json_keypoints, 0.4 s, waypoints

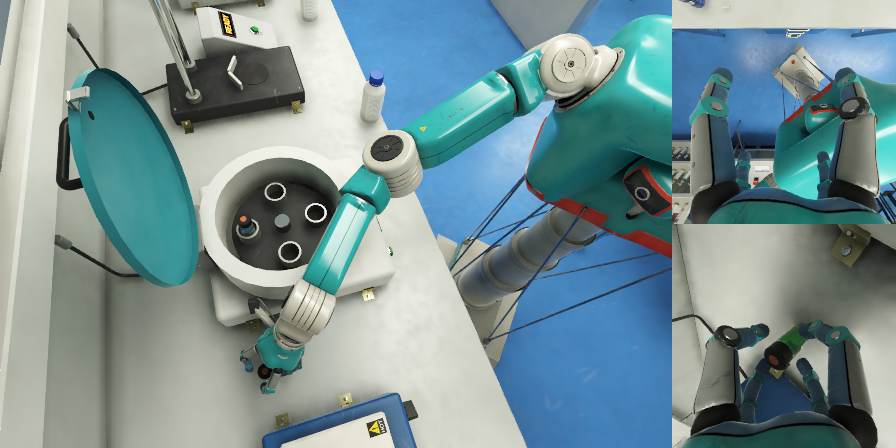R 679 -487 61, 51 -15 -84, -36 85 -37, 47, tips 0 -30 124, 30 0 123, 0 30 123, -30 0 123. L 290 -30 521, 0 0 -100, 0 -100 0, 126, tips 0 73 123, 73 0 123, 0 -73 123, -73 0 123. Camera 666 -378 791, -40 -18 -90, -49 87 4
{"right": {"points": [617.8, -469.0, 162.0, 691.5, -516.1, 73.2, 667.1, -458.6, 48.0], "thumb": [0.0, -30.3, 123.5], "index": [30.5, 0.0, 123.1], "middle": [0.0, 30.5, 123.1], "ring": [-30.5, 0.0, 123.1]}, "left": {"points": [289.9, -29.9, 640.8, 289.8, -103.1, 520.9, 289.7, 43.0, 520.8], "thumb": [0.0, 72.7, 123.1], "index": [72.8, 0.0, 123.1], "middle": [0.0, -72.8, 123.1], "ring": [-72.8, 0.0, 123.1]}}

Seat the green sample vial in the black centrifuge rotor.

{"right": {"points": [617.5, -469.2, 162.1, 689.0, -511.2, 71.0, 669.0, -463.9, 50.3], "thumb": [0.0, -23.3, 123.5], "index": [25.5, 0.0, 123.1], "middle": [0.0, 25.5, 123.1], "ring": [-25.5, 0.0, 123.1]}, "left": {"points": [289.8, -30.0, 640.7, 289.8, -103.2, 520.7, 289.7, 42.9, 520.6]}}
